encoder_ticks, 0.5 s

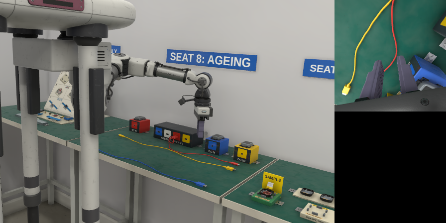R joints -38 103 94 106 -101 -82 -19, 710 -131 97, 0 0 -100, 74 67 0, 23. Torso joints 602. Base. Camera -433 -840 466, 77 60 -21, 62 -78 5
1620,3222,3122,3257,894,1116,1829,23,602,0,0,2048

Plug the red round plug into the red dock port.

1749,3200,3125,3188,906,1106,2006,23,603,0,0,2048
